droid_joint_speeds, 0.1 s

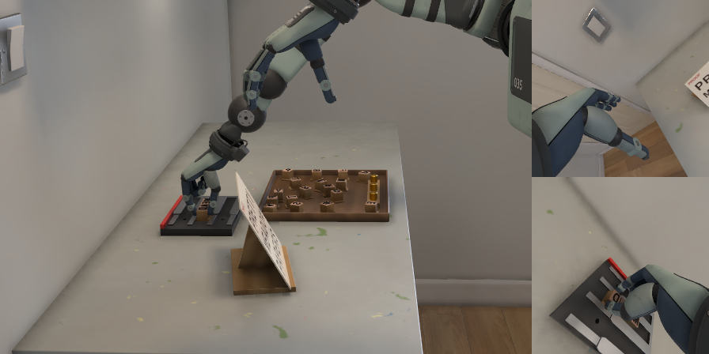R joints 112 5 -1 77 5 1 5, 640 -266 34, -3 1 -100, 98 -22 -3, 8, tips 13 23 104, 13 51 105, 5 38 52, -8 36 47. L joints 157 33 38 109 51 -14 -21, 520 213 329, 0 0 -100, -100 0 0, 81, tips 13 10 103, 18 -89 104, 3 -89 105, -11 -90 102. Torso joints 725. Base. Camera 642 1304 540, -8 -96 -28, -100 9 -4

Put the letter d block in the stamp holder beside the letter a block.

[0.00, 0.00, 0.00, 0.00, 0.00, 0.00, 0.00, 1.00, 0.006, -0.036, 0.008, -0.006, 0.029, 0.012, 0.000, 0.000, 0.000, 0.000, 0.000, 0.000, 0.00, 0.00, 0.00, 0.00, 0.00, 0.00, 0.00, 0.00, 0.000, 0.000, 0.000, 0.000, 0.000, 0.000, 0.000, 0.000, 0.000, 0.000, 0.000, 0.000, 0.000, 0.000, 0.000, 0.00]
